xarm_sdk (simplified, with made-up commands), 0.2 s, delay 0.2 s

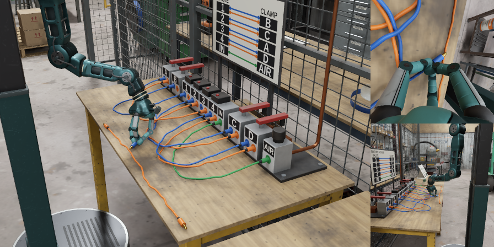R 268 -263 839, -38 -39 -84, -91 30 27, 5, tips 0 -9 151, -9 -5 134, -11 6 151. Base. Camera -164 -1637 1605, 37 82 -44, 91 -42 -2
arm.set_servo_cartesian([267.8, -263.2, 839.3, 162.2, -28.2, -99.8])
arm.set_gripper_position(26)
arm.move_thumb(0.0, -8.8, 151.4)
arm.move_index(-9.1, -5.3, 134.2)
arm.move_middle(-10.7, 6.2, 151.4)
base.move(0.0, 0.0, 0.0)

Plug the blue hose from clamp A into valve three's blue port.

arm.set_servo_cartesian([290.5, -252.9, 872.6, 161.3, -27.5, -87.0])
arm.set_gripper_position(0)
arm.move_thumb(0.0, 8.0, 142.1)
arm.move_index(-9.3, -4.9, 133.5)
arm.move_middle(6.2, -3.2, 140.0)
base.move(0.1, 0.0, 0.0)
